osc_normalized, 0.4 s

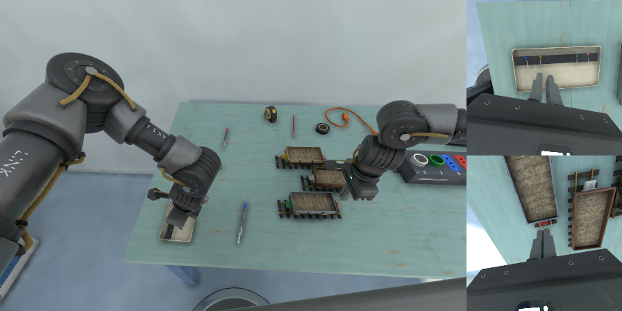R 397 -389 919, -1 -1 -100, 99 -12 0, 1. L 408 125 877, 16 29 -94, 90 -44 2, 9. Base. Head -6 50. Camera 127 -9 1484, 64 -7 -76, -11 -99 0

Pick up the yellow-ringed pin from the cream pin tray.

[0.000, 0.000, 0.000, 0.000, 0.000, 0.000, 0.92, -0.009, 0.056, -0.105, 0.067, -0.007, 0.159, 0.82, 0.000, 0.000, 0.000, 0.000, 0.000]
